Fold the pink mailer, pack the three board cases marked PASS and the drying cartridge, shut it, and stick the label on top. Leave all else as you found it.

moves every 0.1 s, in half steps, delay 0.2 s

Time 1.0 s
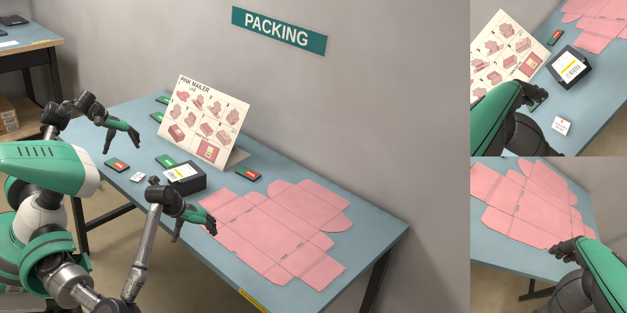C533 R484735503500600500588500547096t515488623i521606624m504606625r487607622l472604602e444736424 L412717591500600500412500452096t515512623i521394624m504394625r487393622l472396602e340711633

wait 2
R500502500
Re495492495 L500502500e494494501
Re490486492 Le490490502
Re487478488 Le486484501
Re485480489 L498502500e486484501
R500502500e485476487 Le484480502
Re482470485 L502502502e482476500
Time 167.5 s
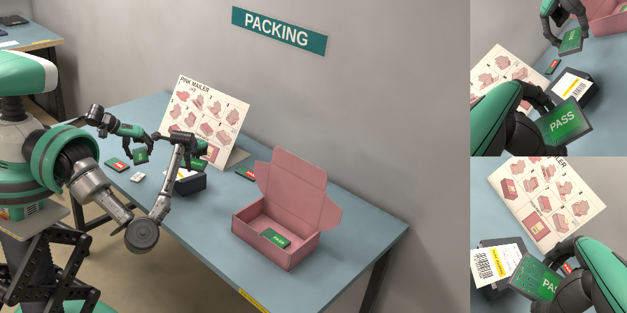C533 R478724584505599516527483595051t515511624i524576625m507576626r490543556l478542551e449721483 L427728601524597506406525475051t515491624i524425625m506425625r490457556l478459551e325730621

B496481496
B495477495
B495474494
B495471493
B494467492
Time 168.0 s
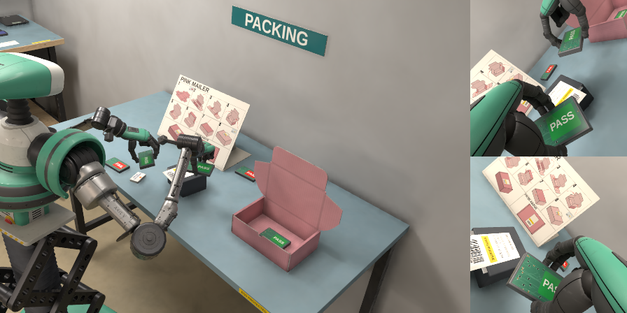C533 R485724577505599516528483594051t515511624i524576625m507576626r490543556l478542551e455721477 L435728594524597506406525476051t515491624i524425625m506425625r490457556l478459551e332730617

B493463491
Rt500522497 B492460490
B491457490
B491455489
B491452489
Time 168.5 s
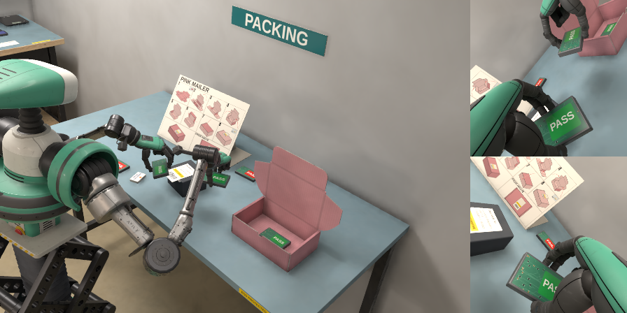C533 R500724561506599516531483594051t514511624i524576625m507576626r490543556l478542551e466721463 L450728580524597505405525479051t515491624i524425625m506425625r490457556l478459551e347730606

B491450488
B490448488
B489446487
B489445487
B489444486
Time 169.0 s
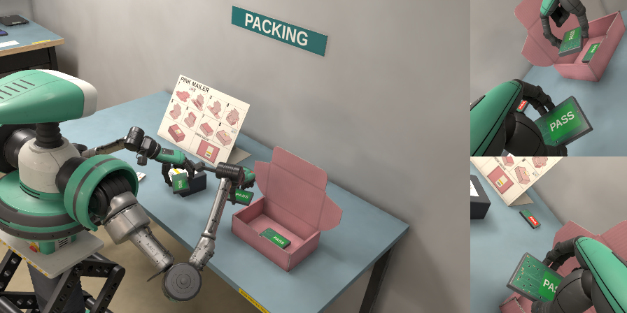C533 R520724538506599516534483592051t514511624i524576625m507576626r490543556l478542551e482721441 L471728559524597504405524483051t515491624i524425625m506425625r490457556l478459551e368730589

B489444486
B489443486
B489444487
B489444487
B489445487
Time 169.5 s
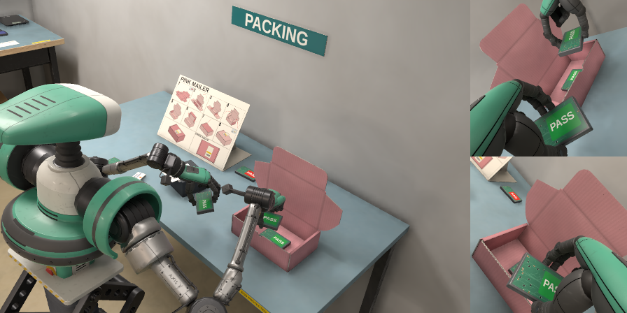C533 R542724510507599516539483591051t514511624i524576625m507576626r490543556l478542551e498721416 L494728534524597503404525488051t515491624i524425625m506425625r490457556l478459551e392730569

B489445487
B490447487
Rt502522497m499489497 B490448488
B490450488
B490453489
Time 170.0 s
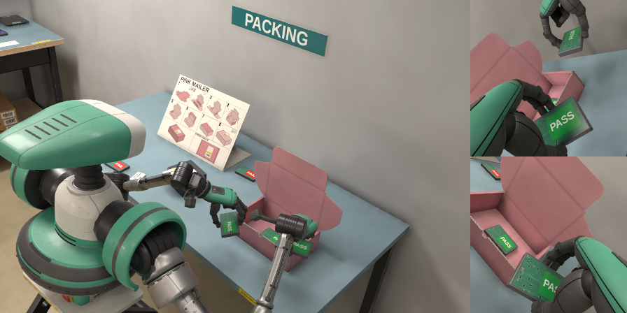C533 R561724483508599515543483589051t514511624i524576625m507576626r490543556l478542551e514721390 L514728508524597502403524492051t515491624i524425625m506425625r490457556l478459551e415730548

B491456489
B492458490
B493461491
B494464492
B494468492
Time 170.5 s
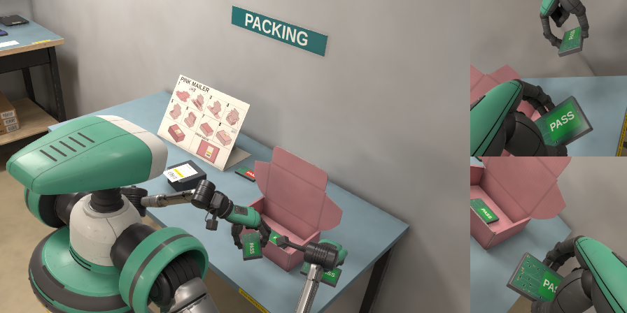C533 R576724459508599515546483587051t514511624i524576625m506576626r490543556l478542551e526721368 L530728486525597501403525496051t515491624i524425625m506425625r490457556l478459551e433730529

B494471493
B495475494
B496479495
B497484496
B498488497
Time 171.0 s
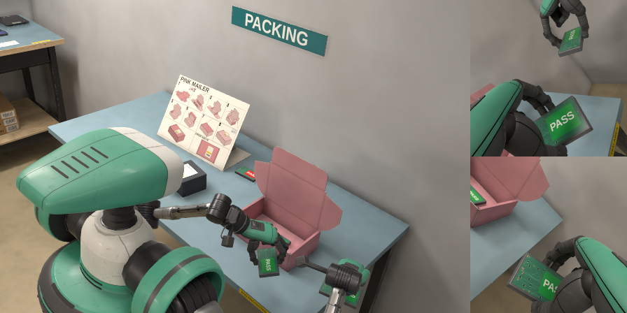C533 R586724443509599515548483586051t514511624i524576625m506576626r490543556l478542551e534721353 L541728472524597501403524498051t515491624i524425625m506425625r490457556l478459551e445730516

B499492498
hold
hold
hold
hold
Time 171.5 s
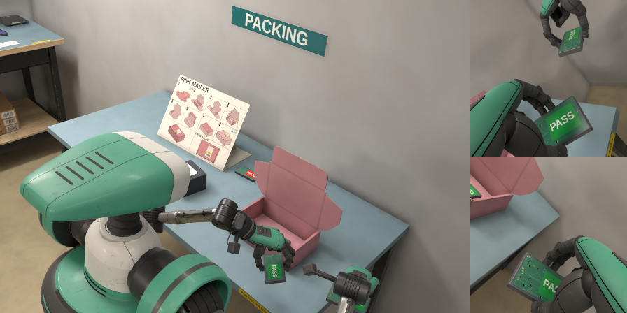C533 R589724439509599515549483585051t514511624i524576625m506576626r490543556l478542551e536721347 L544728467524597500403524499051t515491624i524425625m506425625r490457556l478459551e449730512

hold
hold
L507502539499486504500
L512504581497472507500
L515506605496464509500
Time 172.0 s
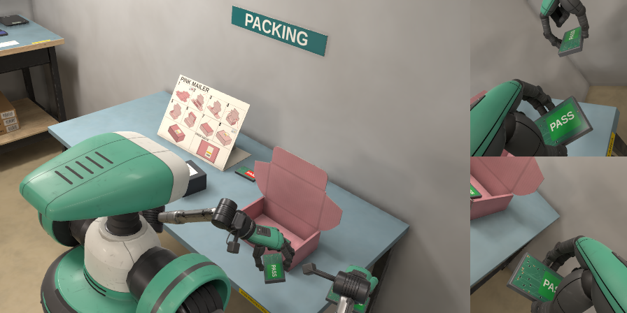C533 R589724439509599515549483585051t514511624i524576625m506576626r490543556l478542551e536721347 L544728468524597500403524499051t515491624i524425625m506425625r490457556l478459551e449730512

L515506605496464509500
L517506603496464509500
L517508603496464509500
L517508603496464509500
L515506605498462509500
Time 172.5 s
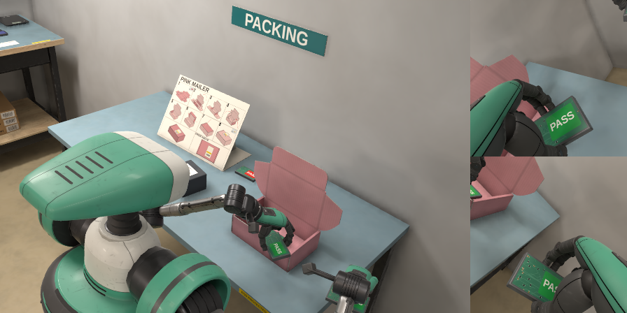C533 R589724439509599515549483585051t514511624i524576625m506576626r490543556l478542551e536721347 L547730493516599503406516469051t515491624i524425625m506425625r490457556l478459551e448727515

L515506603498462509500
L514508601496464509500
L517510603496464509500e519470510
L515520597498466509500
L512548573499474506500
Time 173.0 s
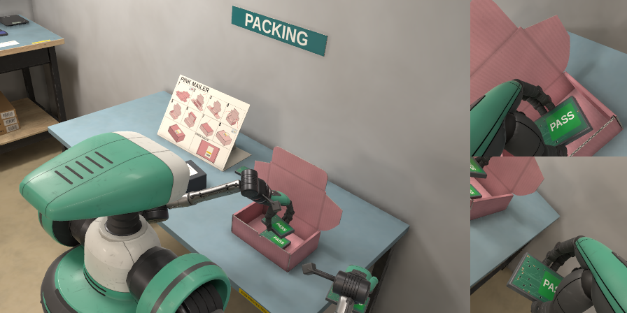C533 R589724439509599515549483585051t514511624i524576625m506576626r490543556l478542551e536721347 L551733519507600502420507440051t515491624i524425625m506425625r490457556l478459551e451723517

L506578544499484504500
L502594518
L499588504
L500570500
L500550500
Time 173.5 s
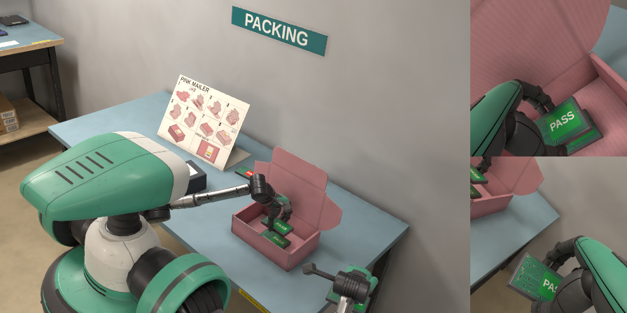C533 R589724439509599515549483585051t514511624i524576625m506576626r490543556l478542551e536721347 L553749533501600501431502428051t515491624i524425625m506425625r490457556l478459551e453722516

L500534500
L500526498
L500514498
hold
hold
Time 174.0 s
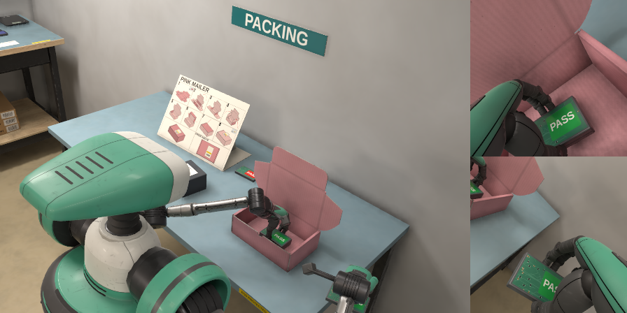C533 R589724439509599515549483585051t514511624i524576625m506576626r490543556l478542551e536721347 L553760533502600502430503428051t515491624i524425625m506425625r490457556l478459551e451727514

hold
Lt500489499i499505499m500506498
R497500507 L500500500t500499500i500500501m500501500
R485504542498504502500 Lt500501500i500499500m500499500
R469506581497506503500 L500492500t500501500i500498500m500498500
R459510603497508503500e565446535 L498456500t500501500i500498499m500498500
R458510606497510503500e562466558 L498412502t500502500i500497500m500497500e510468518
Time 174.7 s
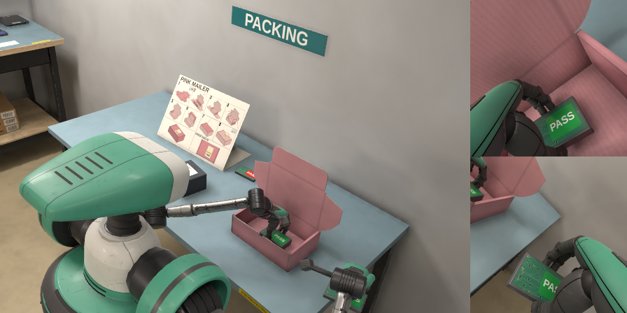C533 R587725444508599514550484585051t514511624i524576625m506576626r490543556l478542551e538720348 L553759532502600502430503428054t515493624i524424626m506424625r490457556l478459551e451727514

R460510605498510502500e552504587 L496384501t500507500i500489500m500489500r500501504l500501502
R462508605498510502500e539534610 L485386505500502500500i500488500m500488500l501502505
R460512607498508502500 L455416520502506500500t500503500r500502507l500501504
R459508610497508503500 L423448540502510498500t500499500
R455508612497508503500 L401478551502512498500t500498500r500499503l500500502
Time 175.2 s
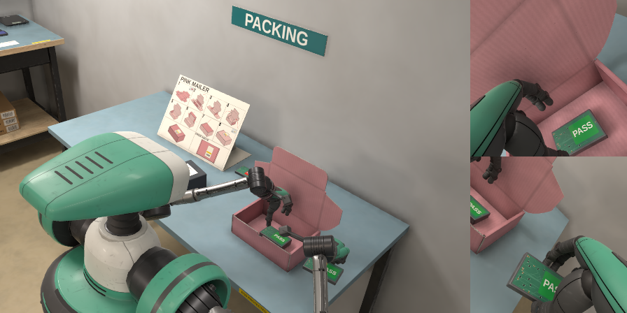C533 R577727470507599510557488581051t514511624i524576625m506576626r490543556l478542551e552716365 L551738533502600502430503429072t515499624i524412625m506412625r490458560l478460554e453720518

R455506612498508502500 L393488552502512498500r500500502
R458508608498508502500 L391494553502514498500r500500502
R460510605498508502500 L392494551502514498500l500500502
R460510605497508503500 L398496549502514498500
R458510608497508503500 L408496545502512498500r500501501e399494516
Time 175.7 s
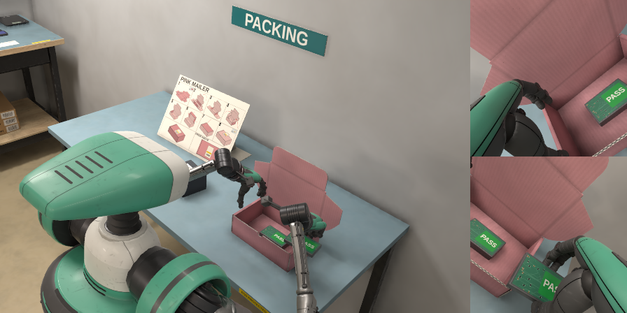C533 R566730498505600506562492578051t514511624i524576625m506576626r490543556l478542551e553723397 L526732546505600504423507437072t515497624i524410625m506410625r490459565l478460557e432724527

R461508609497510503500 L424498537502508500500l501500501
R462512607498508502500 L444496527500506500500
R465532594498508502500 L463498516500504500500
R474556575500506502500 L474498512500504500500l500501501
R485578544500504502500
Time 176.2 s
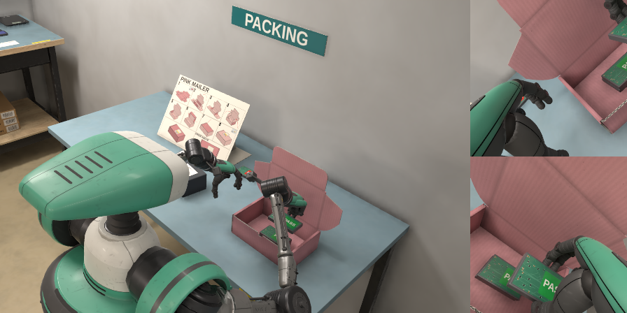C533 R556732525503600502568496573051t514511624i524576625m506576626r490543556l478542551e546720424 L507731555507600505418509443072t515497624i524410625m506410625r490460566l479460559e410723530

R496588517
R500582500e494526483 L500500500
R503562497
R502540498
R500528498
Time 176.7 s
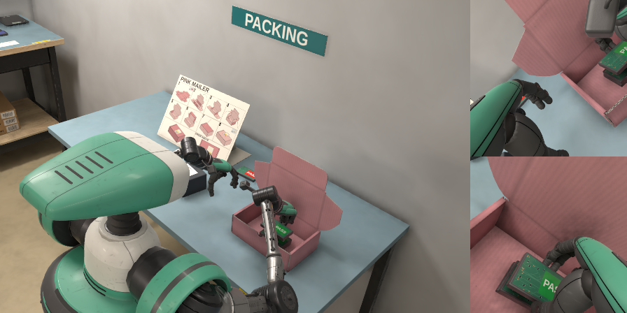C533 R552751533502600502569497572051t514511624i524576625m506576626r490543556l478542551e540723431 L505731556507600505417509445072t515497624i524410625m506410625r490460566l478461560e406723530

hold
R502504500
hold
hold
hold
R500500500t500511499i499494499m500495499 L464502524500494500500t500503500i500496500m500495500
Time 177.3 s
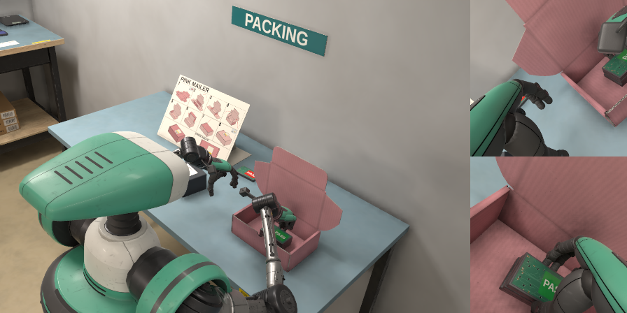C533 R553756533502600502569497572051t514510624i524576625m506576626r490543556l478542551e539725429 L505731556507600505417509444072t515497624i524410625m506410625r490460566l478461560e406723530

Rt500501500i500500501m500499500 L429506549498486500500
R498498500t500499500i500501500m500501500 L406508564498482500500t500503500
R498490500t500499500i500502500m500502500 L405508562498482500500m500499500
R500456500t500499500i500502499m500502500 L405508562498484502500
R500414500t500498500i500503500m500503500 L407506562498484502500
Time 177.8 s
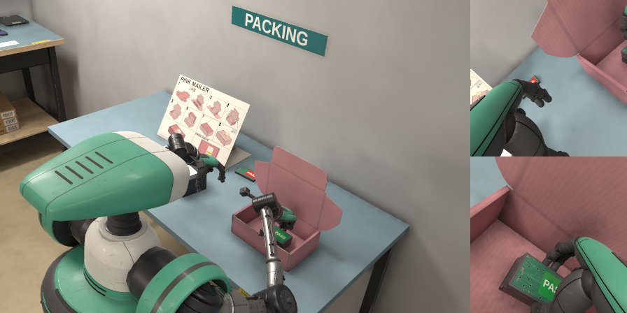C533 R553756533502600502569497572054t514508624i524577626m506577626r490543556l478542551e539725429 L491732565507600505423508437079t515500624i524406625m506406625r490460566l478461560e396721529

R500388500t500493500i500510500m500511500r500498503l501498502 L408506564498482502500
R498392498t501493500i500511500m500512500r500499503l500499502 L407508562498482502500
R500428498t501497500r500498506l500499504 L406508564498482502500
Rm500503499r500500504l500499503 L408508564498482502500
Rr500500503l501498505 L407508562498482500500
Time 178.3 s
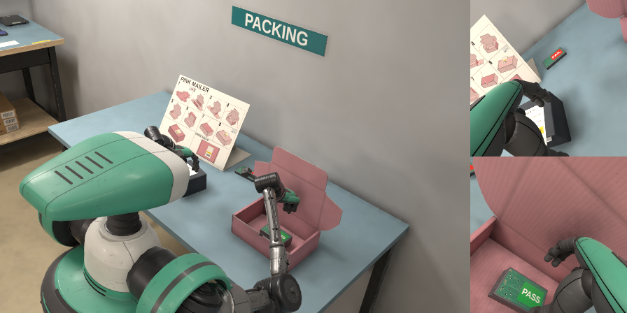C533 R553734532502600502570497572072t515502624i524588626m506589626r490542559l478541553e541719433 L468734581505600504432506427080t515501624i524406625m506405625r490460566l478461560e378714526

Rt500501500r500500502l501499504 L409508561498484500500
Rr500500502l501499503 L407508562500484502500
Rr500500502 L407508562500482502500
Rr500500502l500500501 L407508562498482502500
L408508564498482502500
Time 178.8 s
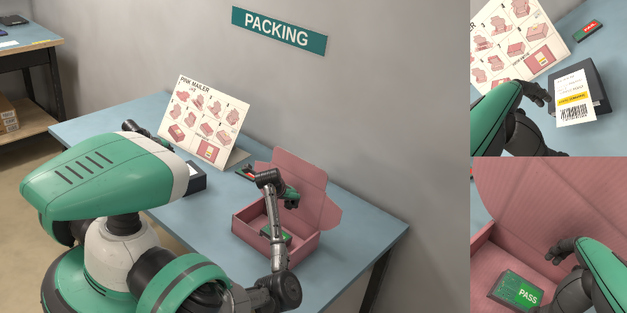C533 R553733532502600502570497572072t515503624i524590625m506590625r490541564l479539559e542717434 L445736597503600503444505417080t515501624i524406625m506405625r490460566l478461560e369710521

Rr500499501 L408508564498484502500
L415508558498484502500
L445504537
L477500515
hold
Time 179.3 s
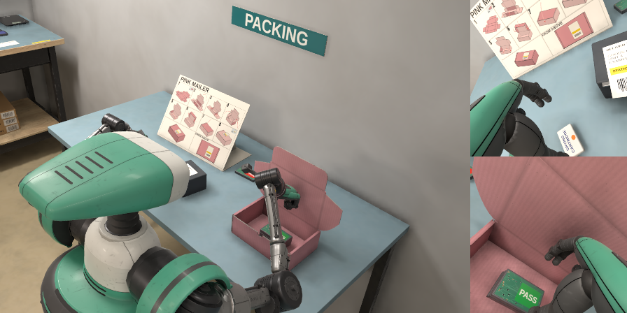C533 R553733532502600502570497572072t515503624i524590625m506590625r490540566l478539559e542717434 L422739612502600502456502410080t515501624i524406625m506405625r490460566l478461560e367710519

hold
hold
hold
hold
R500498500
hold
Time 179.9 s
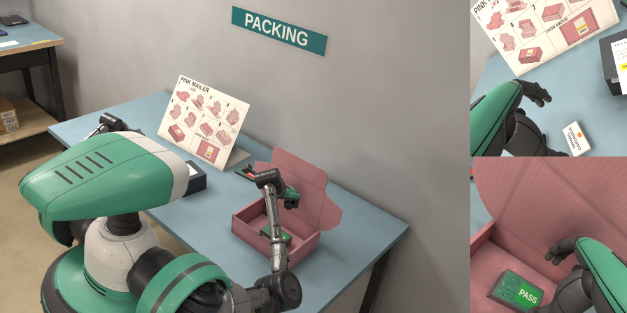C533 R553733533502600502570497572072t515503624i524590625m506590625r490540566l478539559e542717434 L421739612501600502457502410080t515501624i524406625m506405625r490460566l478461560e367710520

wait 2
R498498500 L496540501500494500500
L495578503500490500500
L495600503500490500500
L495590503
L498572500
L500554500500498500500
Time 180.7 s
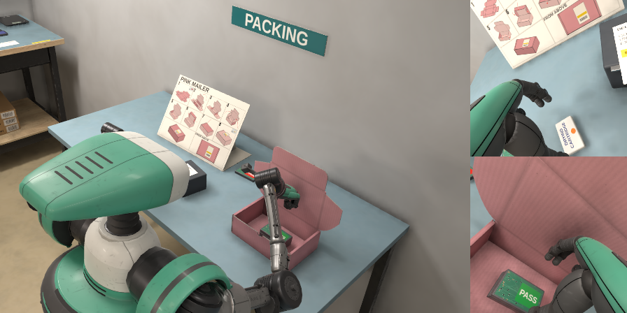C533 R552733533502600502570497572072t515503624i524590625m506590625r490540566l478539559e542717434 L420751613501600502461502408080t515501624i524406625m506405625r490460566l478461560e368715518

L500536500
L500528498
L500514500
L500510498
hold
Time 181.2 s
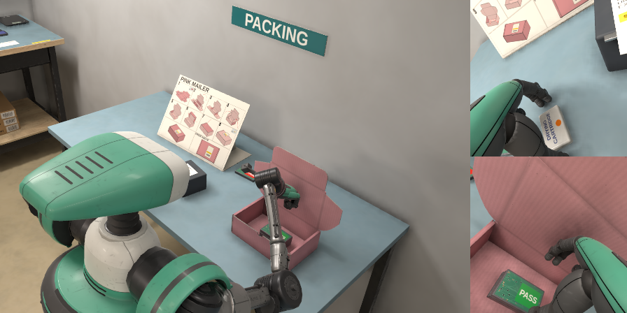C533 R552733533502600502570497572072t515503624i524590625m506590625r490540566l478539559e542717434 L420763613501600502462503407081t515501624i524406625m506405625r490460566l478461560e370719516

hold
L500504498t500494500i500505500m500505500
L500500498
Lt500494500i500505500m500505500
L500500502502500500500t500493500i500505500m500505500
Lt500493500i500505500m500505500
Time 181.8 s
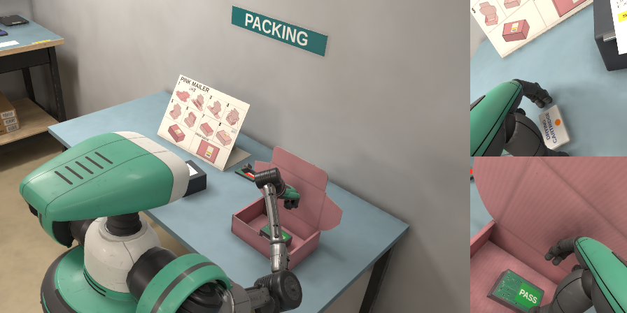C533 R552733532502600502570497572072t515503624i524590625m506590625r490540566l478539559e542717434 L420763613501600501462502407074t515499624i524410625m506409625r490460566l478461560e370719516

L500500500t500493500i500505500m500505500
Lt500494500i500505500m500505500
Lt500494500i500505500m500505500
Lt500494500i500505500m500505500
Lt500499500i500499500m500502500
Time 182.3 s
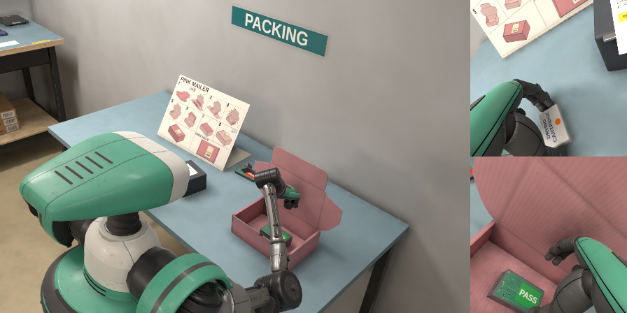C533 R552733533502600502570497572072t515503624i524590625m506590625r490540566l478539559e542717434 L420763613501600502462502407060t515492624i524417625m506416625r490460566l478461560e370719516

Lt501492500i500503500m500503499r500500499l501500499
Lt501484499i499507499m500506498r500500497l501500497
Lt501477498i499511499m500509498
Lr500500497l501500497
Lt501477497i499511499m500510498r500500497l501499497
Lr500500497
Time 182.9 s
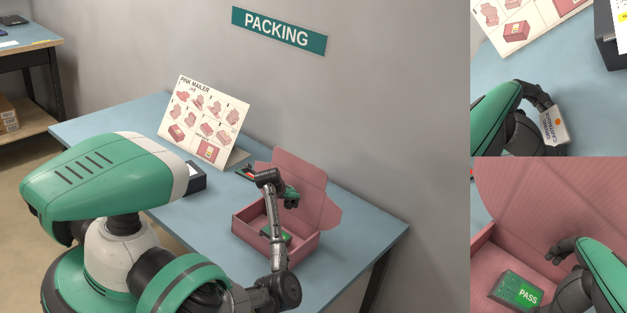C533 R552733533502600502570497572072t515503624i524590625m506590625r490540566l478539559e542717434 L420763613501600502462502407055t515490624i524420625m506419625r490460563l479461557e370719516

Lr500500497l500500498
Lr500499497l500500498
hold
hold
R521498458502494498500 L500456500r500499498l500499498
R541496419502490498500e543522419 L500410500
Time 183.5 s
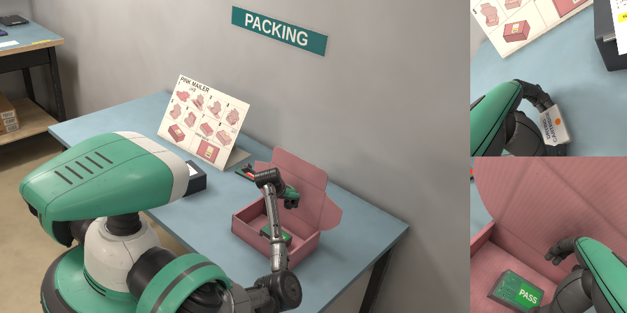C533 R552733533502600502570497572072t515503624i524590625m506590625r490540566l478539559e542717434 L420763613501600502462502407055t515489624i524420625m506419625r490460559l479460553e370719516

R556496391503488497500 L507378496
R555494389503486497500 L517386486500502500500t502478497r499499499l500499499
R554496392502486498500 L546418469500504500500e495468513
R553496396502486498500 L576456453500508500500
R550496403502486500500 L596484442500508500500
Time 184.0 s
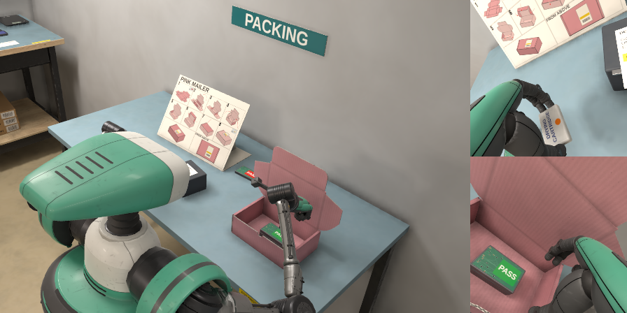C533 R562732515504600505564494577072t515503624i524590625m506590625r490540566l478539559e550722416 L421744612501600503462503408055t515489624i524420625m506419625r490459557l478459551e368713518

R546496410502488500500 L602492441500508500500
R535496429500490500500 L601494439498508500500
R525496447500494498500 L601494439498510500500
R517498466500496498500 L599496439500510500500
R513498477500496500500 L602496441500508498500
